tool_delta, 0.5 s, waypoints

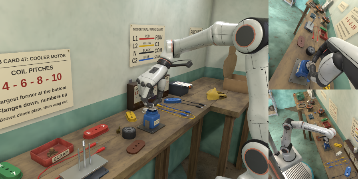R 86 348 889, -3 100 -2, -76 -4 -65, 0, tips 24 50 154, 26 78 157, 9 64 89, -14 61 79, -31 59 72. Camera 448, 1 29 96, 100 -2 0

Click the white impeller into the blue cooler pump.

R500500511500500500500t501511496i502489495m500500500r500500500l501500500
